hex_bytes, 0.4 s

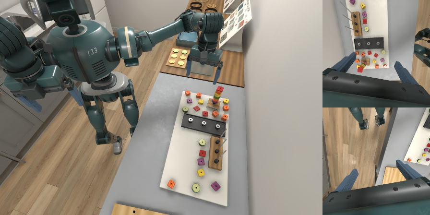R -307 367 275, 0 100 0, 98 0 18, 110. L 164 466 491, 1 99 -17, -84 10 53, 110. Base. Camera 1659, -1 81 58, 100 1 0

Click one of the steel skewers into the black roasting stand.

8008008008008008000008A8723A068607B7190000800800800
